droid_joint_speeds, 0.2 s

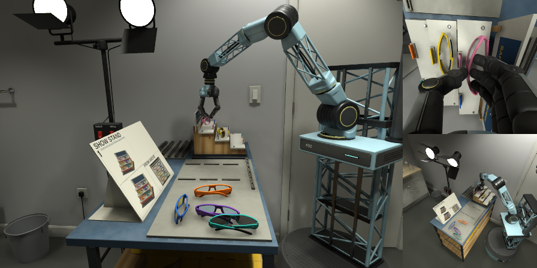R joints 16 32 -56 98 31 63 -45, 437 -547 240, 4 -3 -100, 81 -58 5, 1, tips 0 -15 176, 30 13 178, 0 9 178, -30 12 178. Torso joints 443. Base. Camera 1189 709 452, -47 -85 -22, -87 49 -3

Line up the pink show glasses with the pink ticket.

[0.03, 0.03, 0.02, -0.03, 0.02, 0.01, -0.01, 1.00, 0.000, 0.000, 0.000, 0.000, 0.000, 0.000, 0.000, 0.000, 0.000, 0.000, 0.000, 0.000, 0.000, 0.000, 0.000, 0.00]
